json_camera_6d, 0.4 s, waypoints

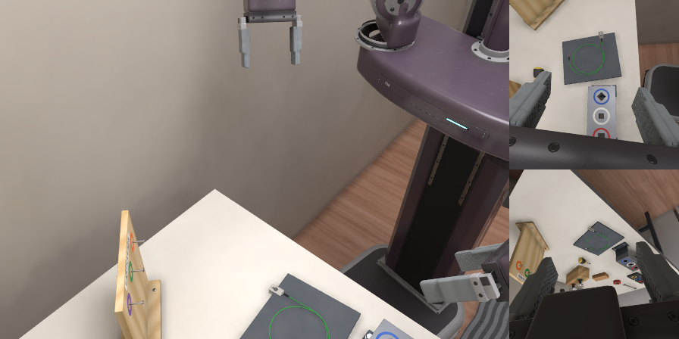R 33 -222 946, 3 95 31, 97 -11 22, 94. L 269 145 640, -58 29 76, 72 -25 65, 94. Base. Camera 853, 0 -73 -69
{"right": {"position": [0.033, -0.222, 0.946], "rotation": [-0.242, -0.290, 0.926, 0.970, -0.106, 0.220], "gripper": 0.094}, "left": {"position": [0.269, 0.145, 0.640], "rotation": [-0.377, -0.924, 0.065, 0.719, -0.247, 0.649], "gripper": 0.094}, "base": [0.000, 0.000, 0.000]}

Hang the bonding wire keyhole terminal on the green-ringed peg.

{"right": {"position": [0.024, -0.139, 0.902], "rotation": [-0.486, -0.219, 0.846, 0.854, -0.323, 0.407], "gripper": 0.094}, "left": {"position": [0.271, 0.143, 0.640], "rotation": [-0.376, -0.924, 0.065, 0.719, -0.247, 0.650], "gripper": 0.094}, "base": [0.000, 0.000, 0.000]}
